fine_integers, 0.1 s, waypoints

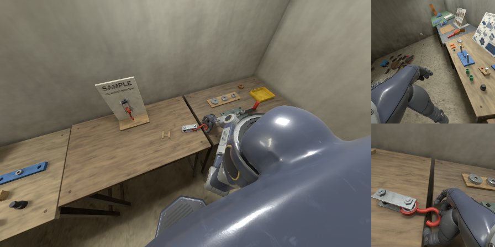R 414 -437 840, 21 38 -90, 87 -49 0, 40, tips 15 9 117, 15 85 118, 7 43 74, -10 40 66, -21 39 59. L 341 479 1231, 25 8 -97, -3 -100 -9, 96, tips 15 12 123, 21 -106 124, 4 -106 125, -13 -107 122, -28 -104 102. Base. Head -36 53. Camera 92 -43 1523, 49 -36 -80, -59 -81 0
41420,-43670,83952,-24703,-14465,-5615,4047,1549,871,11659,1481,8505,11809,656,4332,7371,-951,4038,6572,-2125,3855,5908,34121,47941,123066,-30328,558,-3815,9600,1504,1200,12308,2110,-10566,12424,399,-10619,12530,-1254,-10689,12155,-2815,-10437,10222,0,0,0,-6345,9197

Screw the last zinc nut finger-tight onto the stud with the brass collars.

41389,-43657,82976,-24725,-14470,-5612,4128,1541,863,11657,1478,8586,11796,657,4382,7319,-958,3954,6558,-2107,3849,5899,34118,47916,123072,-30314,766,-3829,9600,1501,1195,12310,2110,-10563,12425,399,-10616,12531,-1257,-10691,12154,-2816,-10435,10223,-29,4,2,-6297,9197
